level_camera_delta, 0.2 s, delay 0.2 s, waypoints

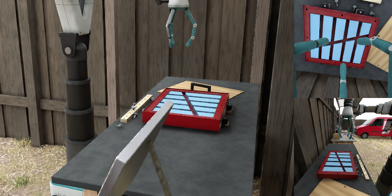R 128 219 1474, 0 100 0, 63 0 78, 71, tips 0 -42 200, 36 21 200, -36 21 199. Base. Camera 521, 0 30 96, 100 0 0

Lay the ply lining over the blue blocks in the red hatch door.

R502500505500500500501t500500500i500500500m500500500 B497580500
